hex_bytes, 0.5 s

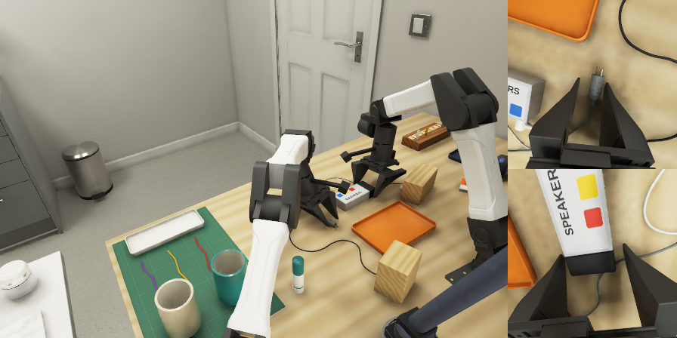R 290 626 828, -11 98 -16, -53 8 84, 75. L 164 627 700, 37 92 -14, -77 22 -60, 32. Camera 644, -4 54 84, 100 8 0

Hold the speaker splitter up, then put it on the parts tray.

8057F97FB8088057FF6DD80281E80E8168017FFEDC
